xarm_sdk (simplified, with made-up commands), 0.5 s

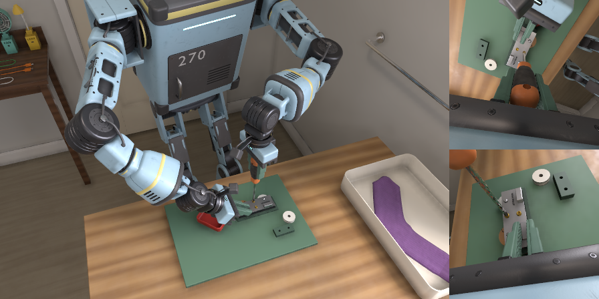R 489 -89 46, 15 75 -65, 98 -20 0, 10. L 470 -48 186, -1 1 -100, -100 -1 1, 32. Base. Camera 993 -451 942, -61 35 -72, 51 86 -1
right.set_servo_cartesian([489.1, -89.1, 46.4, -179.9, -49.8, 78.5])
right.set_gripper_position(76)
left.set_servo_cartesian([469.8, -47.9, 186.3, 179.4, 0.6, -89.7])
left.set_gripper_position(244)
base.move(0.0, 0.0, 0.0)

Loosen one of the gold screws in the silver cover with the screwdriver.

right.set_servo_cartesian([489.4, -89.0, 46.3, -179.9, -49.8, 78.4])
right.set_gripper_position(1)
left.set_servo_cartesian([467.7, -50.2, 184.4, 179.9, 0.9, -22.0])
left.set_gripper_position(2)
base.move(0.0, 0.2, 0.0)
